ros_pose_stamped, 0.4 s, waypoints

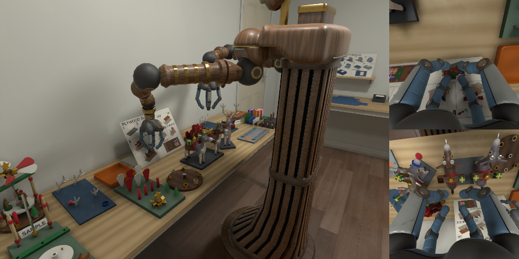R 421 80 332, 2 2 -100, 77 64 3, 44, tips 0 -31 179, 32 0 179, 0 32 179, -32 0 179. L 628 374 112, -1 0 -100, -65 76 0, 34, tips 0 27 178, 27 0 179, 0 -26 178, -26 0 179. Base. Camera -379 1232 711, 58 -73 -35, -79 -62 -2
right_pose: {position: {x: 0.4213, y: 0.0798, z: 0.3320}, orientation: {x: 0.426, y: 0.905, z: 0.014, w: 0.002}}
right_gripper: {position: 0.0438}
right_thumb: {thumb_x: 0.0000, thumb_y: -0.0315, thumb_z: 0.1788}
right_index: {index_x: 0.0316, index_y: -0.0004, index_z: 0.1789}
right_middle: {middle_x: 0.0002, middle_y: 0.0319, middle_z: 0.1793}
right_ring: {ring_x: -0.0318, ring_y: 0.0004, ring_z: 0.1790}
left_pose: {position: {x: 0.6278, y: 0.3742, z: 0.1115}, orientation: {x: 0.344, y: -0.939, z: 0.000, w: 0.005}}
left_gripper: {position: 0.0336}
left_thumb: {thumb_x: 0.0000, thumb_y: 0.0269, thumb_z: 0.1783}
left_index: {index_x: 0.0268, index_y: 0.0002, index_z: 0.1787}
left_middle: {middle_x: -0.0001, middle_y: -0.0264, middle_z: 0.1784}
left_ring: {ring_x: -0.0262, ring_y: 0.0003, ring_z: 0.1786}
base: {forward: 0.0000, left: 0.0000, turn_left: 0.000}

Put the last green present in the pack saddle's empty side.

right_pose: {position: {x: 0.4622, y: -0.0601, z: 0.3375}, orientation: {x: 0.490, y: 0.871, z: 0.036, w: -0.002}}
right_gripper: {position: 0.0439}
right_thumb: {thumb_x: 0.0000, thumb_y: -0.0316, thumb_z: 0.1788}
right_index: {index_x: 0.0317, index_y: -0.0004, index_z: 0.1788}
right_middle: {middle_x: 0.0002, middle_y: 0.0320, middle_z: 0.1792}
right_ring: {ring_x: -0.0319, ring_y: 0.0004, ring_z: 0.1790}
left_pose: {position: {x: 0.6279, y: 0.3739, z: 0.1118}, orientation: {x: 0.344, y: -0.939, z: -0.001, w: 0.004}}
left_gripper: {position: 0.0341}
left_thumb: {thumb_x: 0.0000, thumb_y: 0.0270, thumb_z: 0.1783}
left_index: {index_x: 0.0271, index_y: 0.0002, index_z: 0.1784}
left_middle: {middle_x: -0.0001, middle_y: -0.0268, middle_z: 0.1785}
left_ring: {ring_x: -0.0265, ring_y: 0.0003, ring_z: 0.1787}
